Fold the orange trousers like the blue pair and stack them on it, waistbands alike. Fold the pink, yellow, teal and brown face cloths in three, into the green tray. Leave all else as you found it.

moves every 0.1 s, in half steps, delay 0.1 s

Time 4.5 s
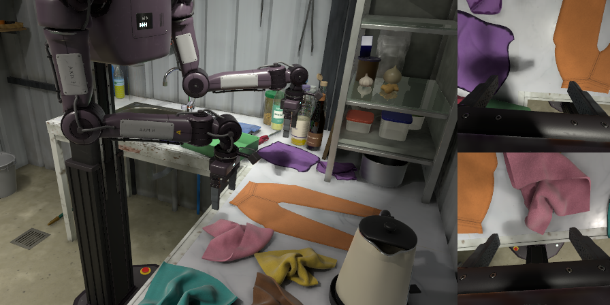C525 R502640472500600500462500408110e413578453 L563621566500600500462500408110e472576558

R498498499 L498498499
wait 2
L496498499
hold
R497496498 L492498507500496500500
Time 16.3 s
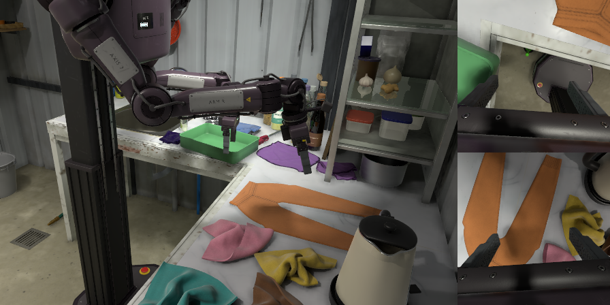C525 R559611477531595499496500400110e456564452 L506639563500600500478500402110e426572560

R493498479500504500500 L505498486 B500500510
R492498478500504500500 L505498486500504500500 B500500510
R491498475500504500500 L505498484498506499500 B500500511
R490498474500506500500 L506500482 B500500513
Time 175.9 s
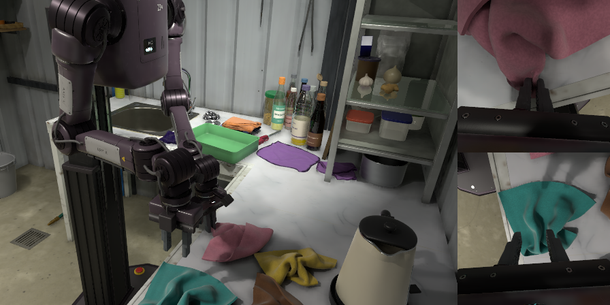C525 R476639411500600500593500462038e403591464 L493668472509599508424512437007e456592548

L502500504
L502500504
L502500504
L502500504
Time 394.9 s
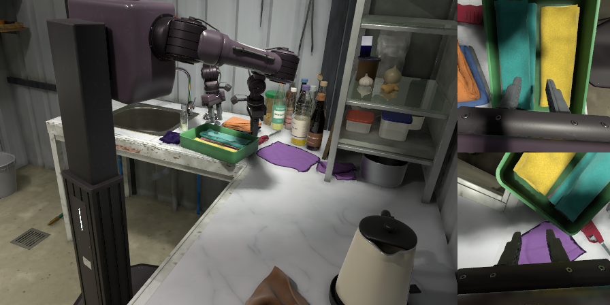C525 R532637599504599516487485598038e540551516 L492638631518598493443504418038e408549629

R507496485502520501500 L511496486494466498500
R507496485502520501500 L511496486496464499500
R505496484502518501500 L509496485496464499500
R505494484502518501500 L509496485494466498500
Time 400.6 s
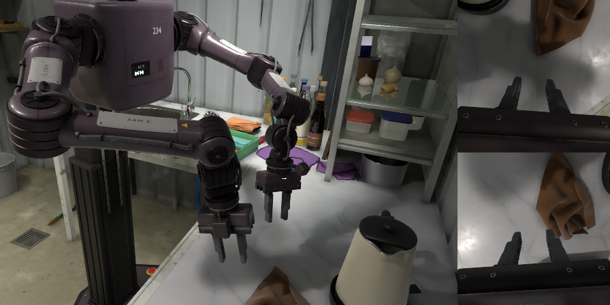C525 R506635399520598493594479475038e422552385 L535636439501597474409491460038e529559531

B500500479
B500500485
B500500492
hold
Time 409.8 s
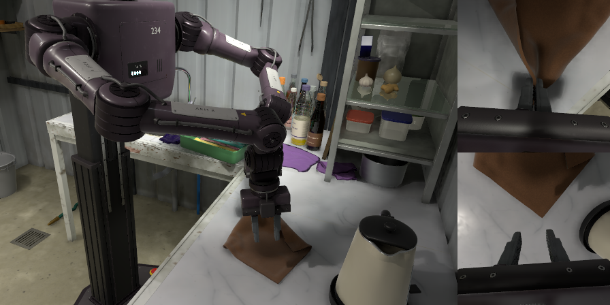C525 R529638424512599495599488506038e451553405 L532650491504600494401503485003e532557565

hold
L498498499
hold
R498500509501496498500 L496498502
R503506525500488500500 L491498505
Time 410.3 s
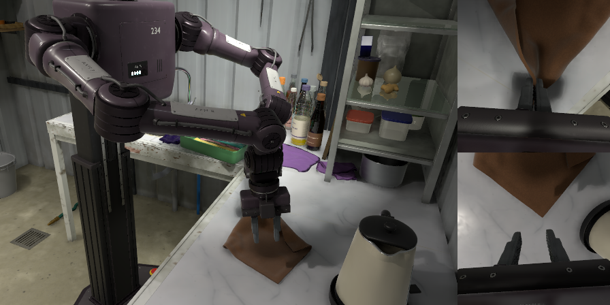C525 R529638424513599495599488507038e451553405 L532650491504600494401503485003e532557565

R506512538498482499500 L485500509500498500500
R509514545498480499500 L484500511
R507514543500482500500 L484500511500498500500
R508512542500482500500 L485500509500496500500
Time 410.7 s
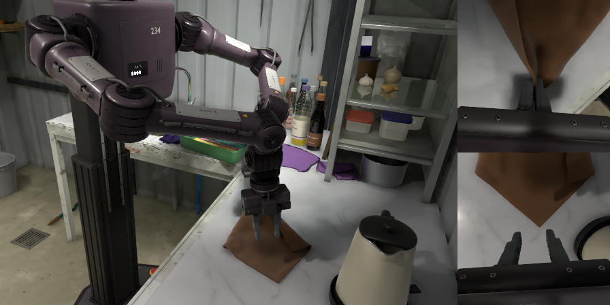C525 R531641432513599496597488520038e455555410 L530650493504600494401503484003e532557567

R508512542498480499500 L485500509
R507514541498480499500 L485500509500498500500
R507514541500482500500 L485500509
R508512542500482500500 L485500509500498500500
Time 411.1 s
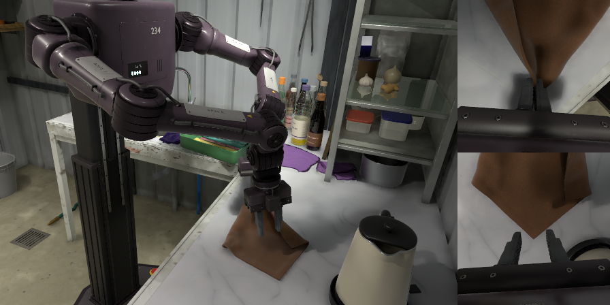C525 R533644441514599497593488534038e459556415 L527651495504600494402503482003e531557568

R508514542499480502500 L485500509
R508514542498480499500 L485500509500498500500
R508512542498482499500 L485500509500496500500
R507512541500482500500 L485500509
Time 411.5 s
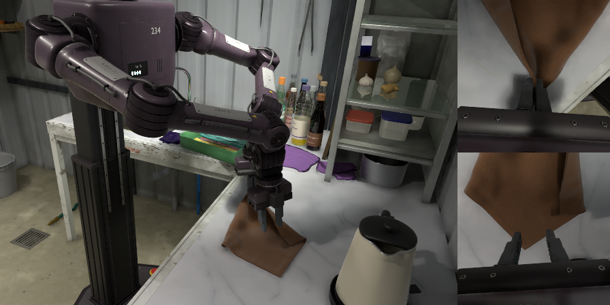C525 R536648451514599498587488548038e462557423 L524651497504600494402503480003e531558570

R504508534500484500500 L487500507
R501504516
R498500503
hold
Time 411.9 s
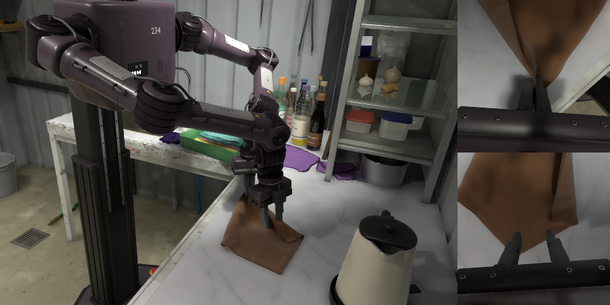C525 R537649457514599499583489555038e464557426 L523651498504600494402503479003e530558571

hold
hold
hold
R497502500 L497496500
R497510500e505508504 Le505504496
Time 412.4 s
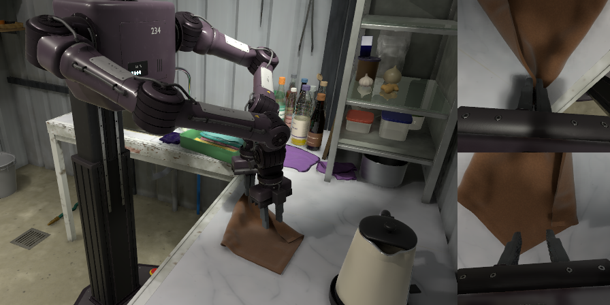C525 R537649456514599499583489555038e464557427 L523651498504600494402503479003e530558571

R496520499e503518502 Le507510498
R497526498e502528504 Le504518498
R497530500e502532504 Le504520498
R496532502e502536504 Le504524498
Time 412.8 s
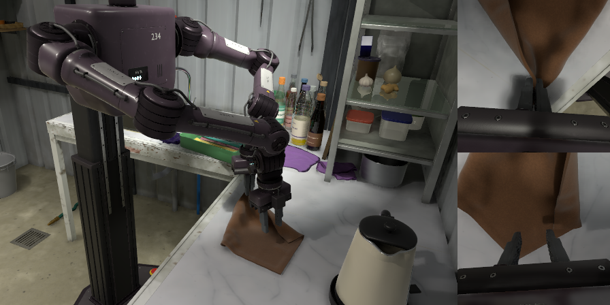C525 R537655456514599499583489555038e464563426 L523651498504600494402503479003e531561571

R497528500e502532504 Le504522498
R497524498e502528504 L497498500e504518498
R496518499e501520506 Le502514497
R496510499e501512506 L497500500
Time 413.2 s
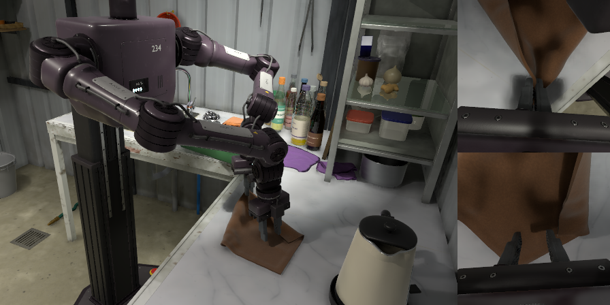C525 R537661456514599499583489555038e464569426 L523651498504600494402503479003e532565572

hold
hold
R497498500
hold
hold
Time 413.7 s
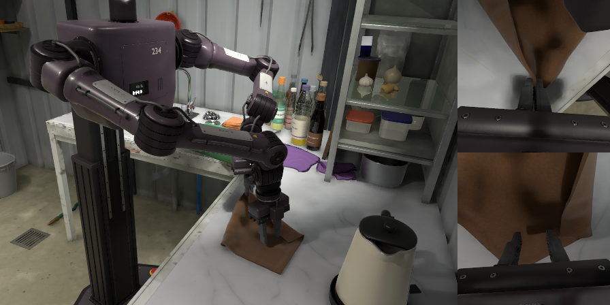C525 R537662457514599499583489555038e464570426 L523651498504600494402503479003e532565572

R495498496 L498498496
R493498492 L496498492 B500500503
R491498485500504500500 L495498486501502498500 B500500508
R487498480500506500500 L495498484501506498500 B500500512
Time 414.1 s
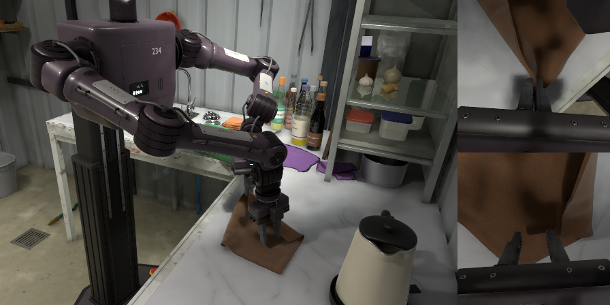C525 R537662456514599499583489555038e465570425 L523651498504600495402503478003e532566571

R484498475500506500500 L494498478500508500500 B500500515
R482498471500506500500 L494498475500506500500 B500500517
R482498468500508500500 L492498471500508500500 B500500519
R481498465500508500500 L493498469498508499500 B500500520
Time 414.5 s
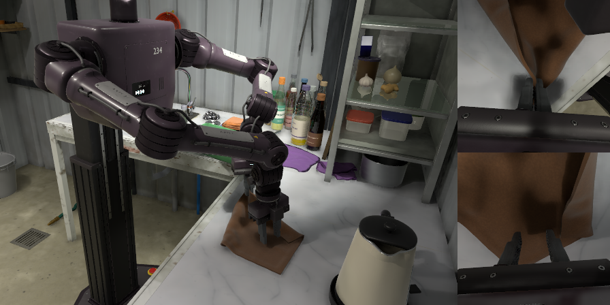C525 R537662456514599499583489555038e466570422 L522651498504600495402503479003e530567572

R480500467500508500500 L493498469498508499500 B500500521
R480500467500508500500 L493498469500508500500 B500500520
R483498469500508500500 L494498472500508500500 B500500518
R484498472501506498500 L494498475500506500500 B500500516
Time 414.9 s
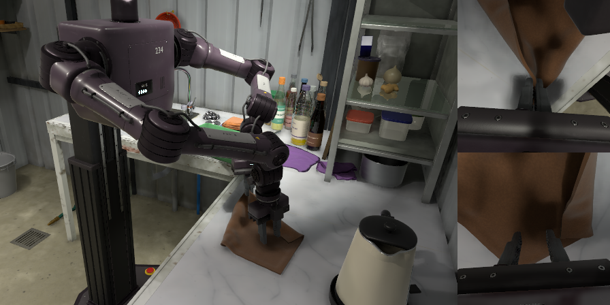C525 R537662456513599499583489555038e468570419 L523651498504600494402503479003e528568572

R486498479501504498500 L495500481501506498500 B500500514
R491498483500504500500 L495498486 B500500511
R493498489 L496498492500502500500 B500500507
hold
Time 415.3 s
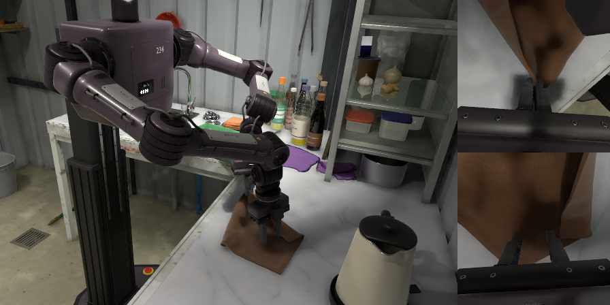C525 R537662456514599500583489555038e469570417 L523651498504600495402503478003e526569573

hold
hold
R519498512497502500500
R540500526496502502500
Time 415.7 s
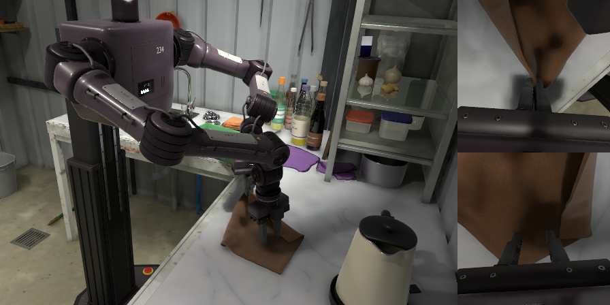C525 R539662457514599499583489555038e471570419 L522651498504600495402503478003e526569573

R550500534496502502500
R547502531494502501500
R527506518
R505512504
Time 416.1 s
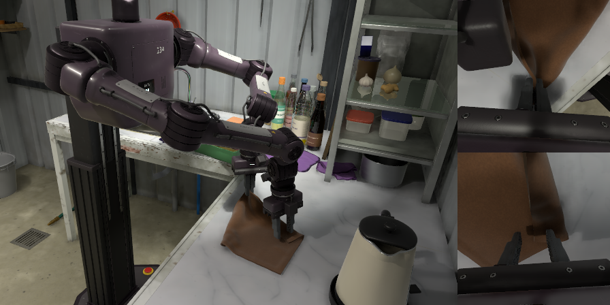C525 R549663464512599496584492554038e477569435 L523651498504600494402503478003e526569573

hold
hold
hold
hold
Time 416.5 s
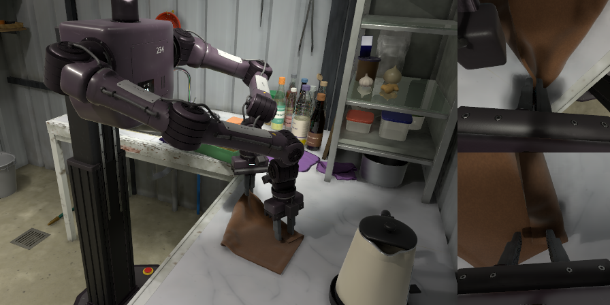C525 R549665463512599496584492554038e477570436 L523651498504600495402503478003e526569573

hold
hold
R496504499
R496508499
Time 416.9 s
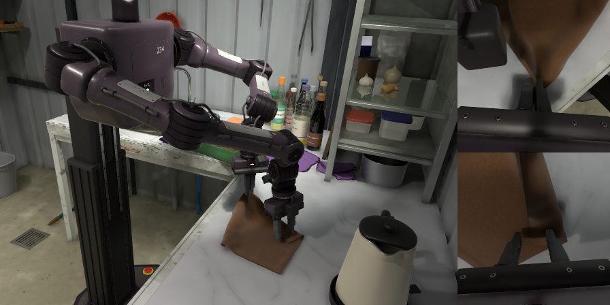C525 R549665463512599496584492554038e477570436 L523651498504600494402503478003e526569573

R496508499
R497506500
R497504500
R496500499
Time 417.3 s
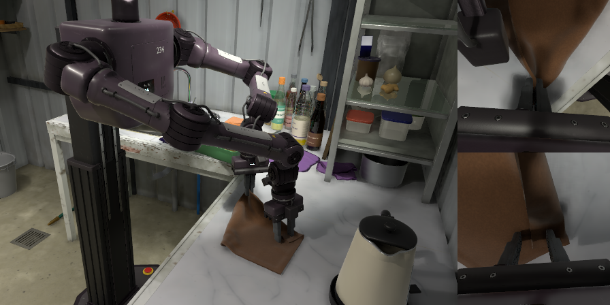C525 R549667464512599496584492554038e477571437 L523651498504600494402503478003e526569573

hold
hold
R496498499500500500497
R497498500
R499498502
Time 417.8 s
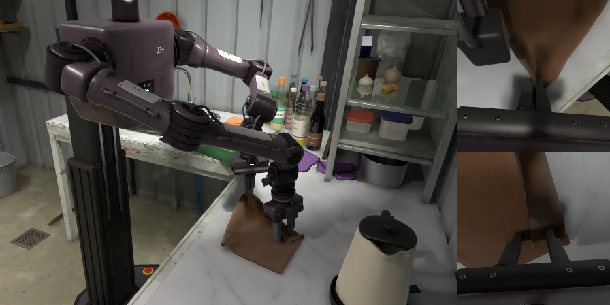C525 R549667464512599496584492554038e477571437 L523651498504600494402503478003e526569573

R500498500501500498500
R500498500502500497497
hold
R497498500500500497497
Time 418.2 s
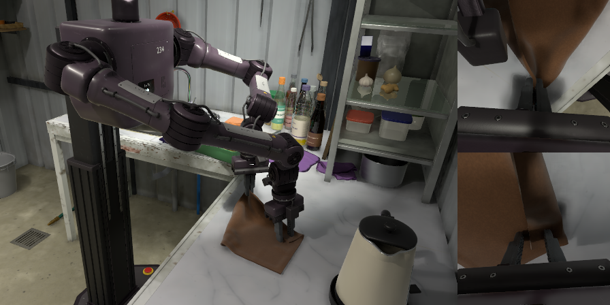C525 R549667464513599497584491554032e477571437 L523651498504600494402503478003e526569573

R499498502501500496500
R499498502502500497497
R500498500502500497500
R502498501502500497497
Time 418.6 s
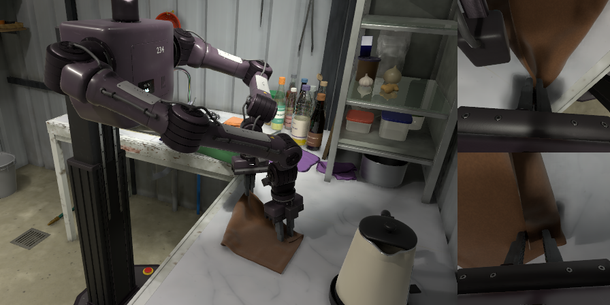C525 R550667464515599498583488554026e477572435 L523651498504600494402503478003e526569573

R499498502502500497500
R499498502504500495497
R500498500502500494500
R500498500502498494497
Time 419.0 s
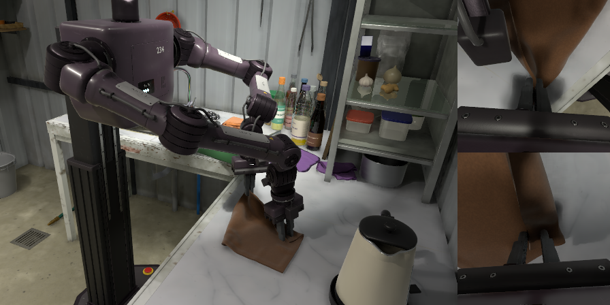C525 R550667465518598500583485554020e476572432 L523651498504600494402503478003e526569573

R499498502505498494500
R500498503507500491497
R500500500506500489500
R500500500503498492497
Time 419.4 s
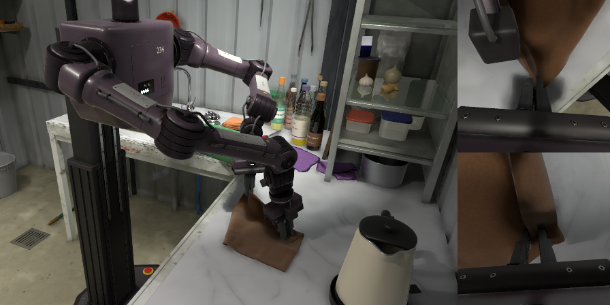C525 R551667465524597503581478554014e473573427 L523651498504600494402503478003e526569573

R499498502
R499498502500500500497
hold
hold
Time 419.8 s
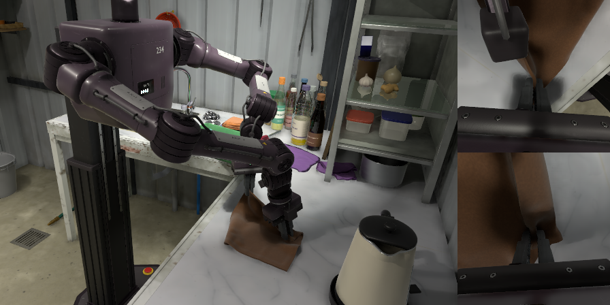C525 R552667465526596504581476554010e473573427 L523651498504600494402503478003e526569573

hold
R497498498500500500528
hold
hold
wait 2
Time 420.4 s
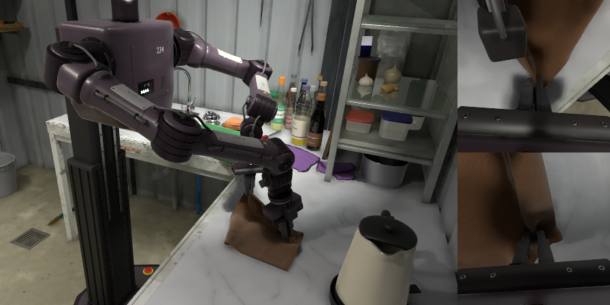C525 R552667465526597504581476554022e473573427 L523651498504600494402503478003e526569573

hold
R494504498499500502500
R491504495494502511500
R486504492488502519500
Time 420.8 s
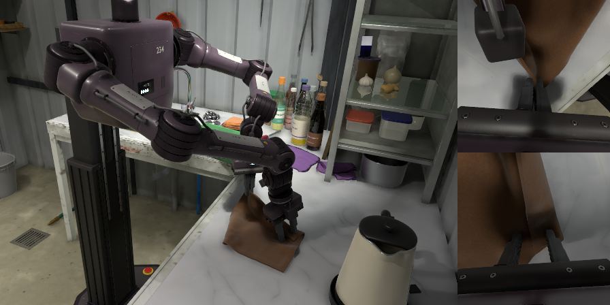C525 R552667465524597503581478554038e474573430 L523651498504600495402503478003e526569573

R482502491488502519500
R482498491492502514500
R488498493
R492498497499500502500
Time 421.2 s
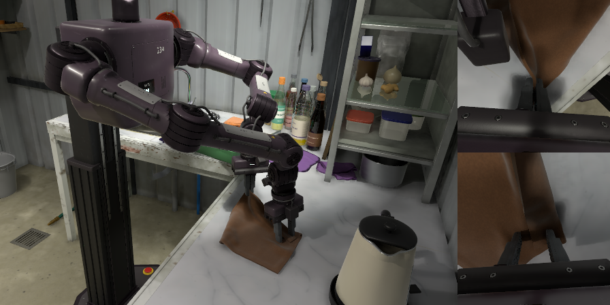C525 R549667464513599496584492554038e477571437 L523651498504600494402503478003e526569573

hold
hold
hold
hold
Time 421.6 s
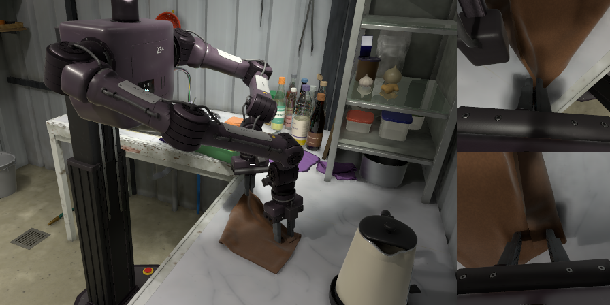C525 R549667463512599495584492554038e477571437 L523651498504600494402503478003e526569573

hold
R497498500
hold
hold
hold
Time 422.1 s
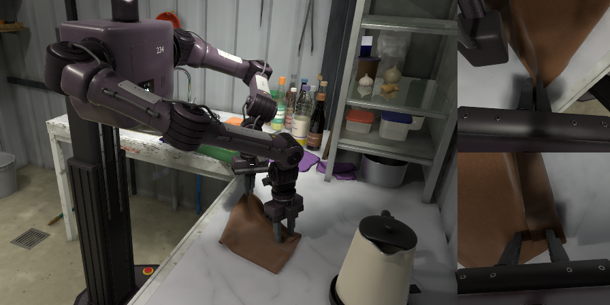C525 R549667464512599495584492554038e477571438 L523651498504600494402503478003e526569573

R497498498501500506500
R496496499501502511500
hold
hold
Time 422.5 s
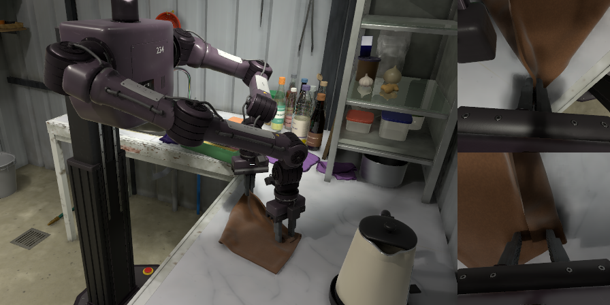C525 R549667464507600496585496553038e479570443 L523651498504600494402503478003e526569573

hold
hold
hold
hold
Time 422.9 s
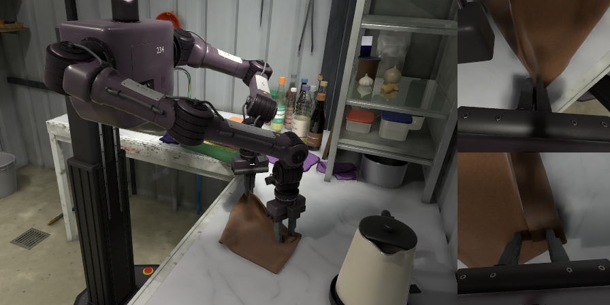C525 R549667464507600496585496553038e479571443 L523651498504600494402503478003e526569573

hold
R494498498
hold
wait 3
Re498510509
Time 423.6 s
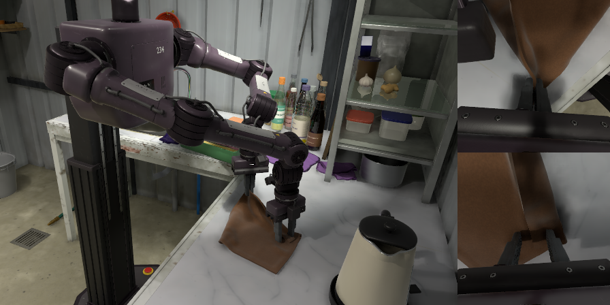C525 R549667464507600496585496553038e479571443 L523651498504600494402503478003e526569573

Re494520508
Re492522507
Re494520505
Re492520504
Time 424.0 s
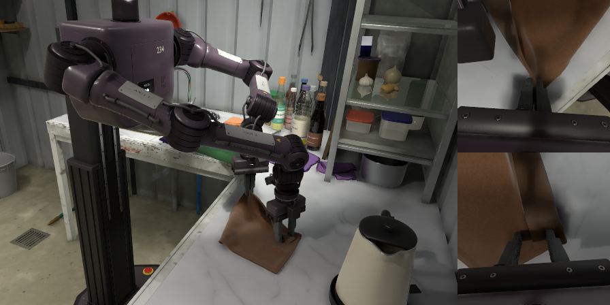C525 R549667464507600496585496553038e477575442 L523651498504600495402503478003e526569573

Re492522504
R494498501e491522505
Re489522504
Re489522504
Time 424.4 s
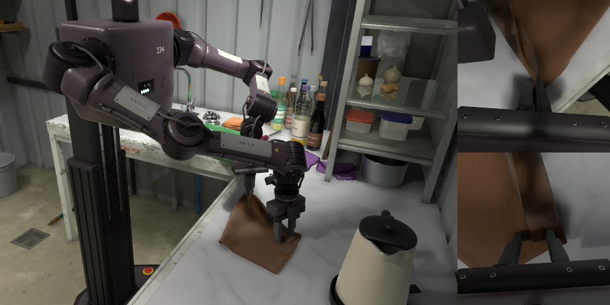C525 R549667464507600496585496553038e474581442 L523651498504600494402503478003e526569573

Re488524506
Re486526505
R496498499500500500497e485526506
Re491516508
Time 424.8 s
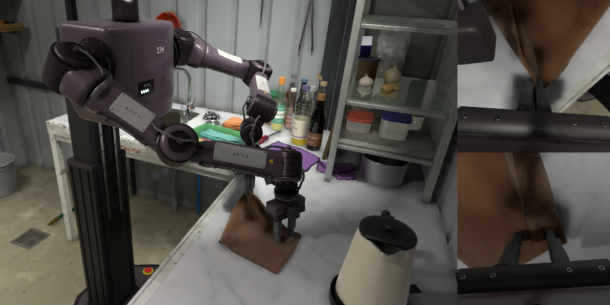C525 R549667464507600496585496553038e470587442 L523651498504600495402503478003e526569573

R497498500
hold
R498498499500500500497
hold
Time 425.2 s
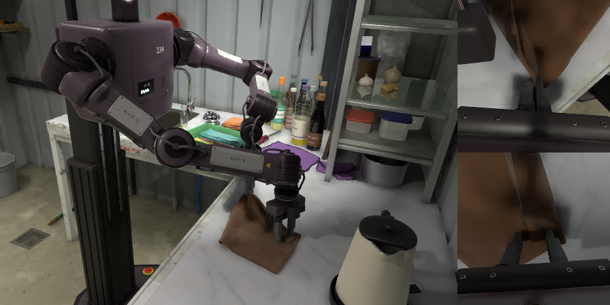C525 R549667464507600496585497553032e470588443 L523651498504600494402503478003e526569573

R496498499501500498497
hold
R496498499500500500497
hold
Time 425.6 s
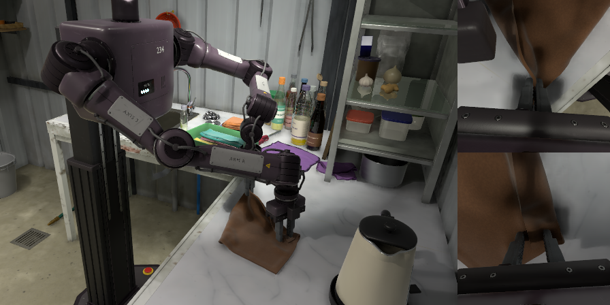C525 R549667464507600496585496553026e470588443 L523651498504600495402503478003e526569573

R496498499500500500497
hold
R496498499500500500497
hold
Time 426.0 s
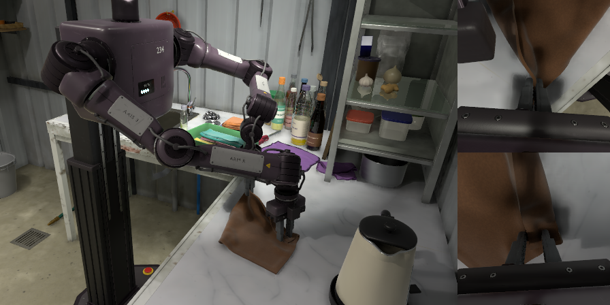C525 R549667464507600496585496553021e470588443 L523651498504600494402503478003e526569573

R497498500500500500497
hold
R496498499500500500497
hold
